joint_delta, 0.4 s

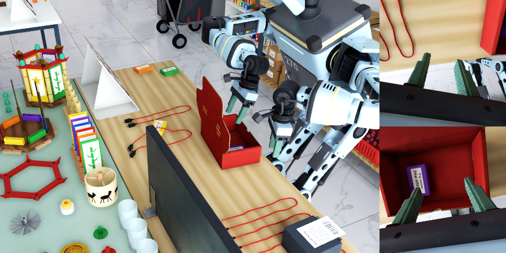R joints 117 -1 -94 101 70 -90 102, 435 89 131, 35 0 -94, 1 -100 0, 70. L joints 125 75 -97 124 91 -87 31, 414 348 150, 5 -2 -100, -30 -95 1, 40. Torso joints 410. Base. Camera 1075 1281 987, -30 -77 -56, -94 35 1

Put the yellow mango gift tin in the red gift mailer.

R511686496690497518442507 L499500499500499500500500 B500500500
